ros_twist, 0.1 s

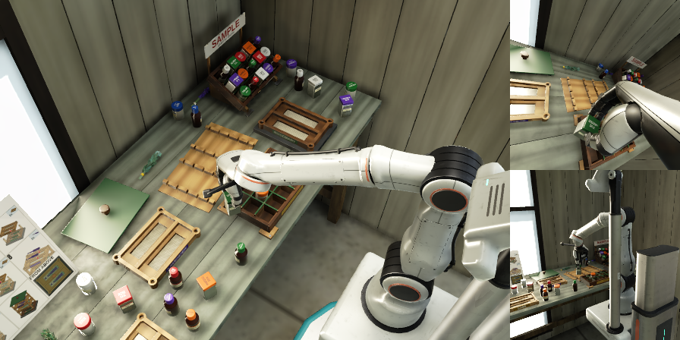R 563 21 166, 1 0 -100, 80 -60 0, 35, tips 21 38 176, 34 93 178, 8 94 177, -14 60 80, -31 59 73. Base. Camera 60 653 1288, 35 -52 -78, -83 -55 -1

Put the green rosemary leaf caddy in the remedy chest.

twist: {linear: {x: 0.016, y: -0.061, z: 0.027}, angular: {x: -0.01, y: 0.02, z: -0.50}}
gripper: {position: 0.020}
thumb: {thumb_x: 0.000, thumb_y: 0.000, thumb_z: 0.000}
index: {index_x: 0.000, index_y: 0.000, index_z: 0.000}
middle: {middle_x: 0.000, middle_y: 0.000, middle_z: 0.000}
ring: {ring_x: 0.000, ring_y: 0.000, ring_z: 0.000}
little: {little_x: 0.000, little_y: 0.000, little_z: 0.000}
cmd_vel: {linear: {x: 0.000, y: 0.000}, angular: {z: 0.00}}
